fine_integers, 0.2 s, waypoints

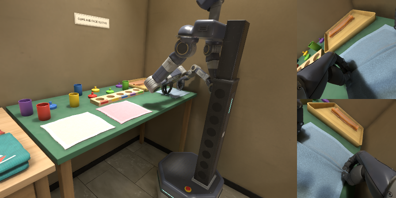R 332 -262 18, 2 4 -100, 100 0 2, 2, tips 17 37 123, 21 54 125, 4 54 125, -13 50 121, -28 52 109. L 338 -59 19, 2 -5 -100, -100 0 -2, 1, tips 16 -40 122, 21 -55 125, 4 -58 125, -12 -53 122, -28 -55 109. Base. Camera -379 1089 417, 59 -74 -33, -77 -64 7
33219,-26204,1798,-22048,-22162,-627,239,1652,3703,12282,2084,5439,12520,408,5445,12483,-1259,5018,12137,-2793,5209,10906,33763,-5930,1860,22059,-21998,761,128,1568,-4022,12196,2124,-5542,12511,423,-5757,12461,-1222,-5298,12174,-2797,-5499,10925,0,0,0

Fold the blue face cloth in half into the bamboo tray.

33082,-26210,1549,-22014,-22139,-577,0,1752,5203,11782,2001,4268,12108,412,5006,12275,-1259,4918,12136,-2793,5109,10906,33651,-5936,2415,22060,-22001,748,633,1489,-3516,12325,2124,-5642,12511,423,-5809,12498,-1223,-5309,12173,-2792,-5422,10924,-13,6,0
